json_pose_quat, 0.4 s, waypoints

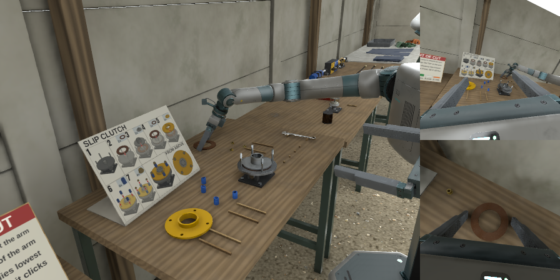R 872 -308 16, 47 -7 -88, -15 -99 0, 128. L 424 457 332, 76 -65 -7, -58 -72 38, 128. Base. Camera 646 1095 628, 13 -91 -39, -99 -11 -5
{"right": {"position": [0.872, -0.308, 0.016], "rotation": [0.018, 0.967, -0.073, 0.244], "gripper": 0.128}, "left": {"position": [0.424, 0.457, 0.332], "rotation": [0.355, 0.722, -0.115, 0.582], "gripper": 0.128}, "base": [0.000, 0.000, 0.000]}

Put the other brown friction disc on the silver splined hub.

{"right": {"position": [0.872, -0.308, 0.012]}, "left": {"rotation": [0.354, 0.722, -0.115, 0.583]}}
